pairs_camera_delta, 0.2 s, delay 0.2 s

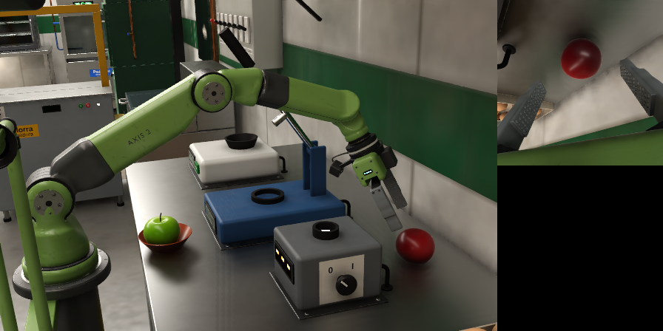R 298 94 1083, 48 87 12, 34 -31 89, 104. Camera 544, -4 -95 -31

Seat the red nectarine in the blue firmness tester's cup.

position x=+8 y=+10 z=+2 rotation rx=-0.1 ry=+0.3 rz=-0.5
